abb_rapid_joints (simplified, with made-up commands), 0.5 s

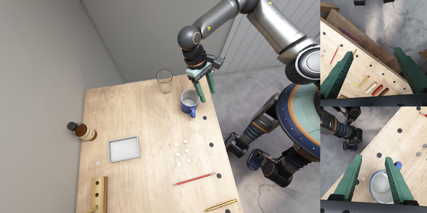R joints 66 116 -61 106 -46 92 -86, 248 -440 140, 9 53 -85, 99 -17 0, 44. L joints 157 -5 -123 59 -17 104 -128, 347 -21 377, 0 0 -100, 0 100 0, 80. Torso joints 307. Camera 550 -378 689, -26 -30 -92, -62 78 -8
T_ROB_R: MoveAbsJ [65.8,116.5,-60.9,105.9,-45.7,92.1,-86.0], v10, fine, tool0;
T_ROB_R: g_MoveTo 44.3;
T_ROB_L: MoveAbsJ [157.0,-5.0,-122.5,58.6,-17.1,103.9,-128.2], v10, fine, tool0;
T_ROB_L: g_MoveTo 80.0;
Set_torso [307.1];

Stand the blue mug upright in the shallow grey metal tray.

T_ROB_R: MoveAbsJ [65.6,119.4,-65.6,101.3,-45.7,88.7,-86.9], v100, fine, tool0;
T_ROB_R: g_MoveTo 44.0;
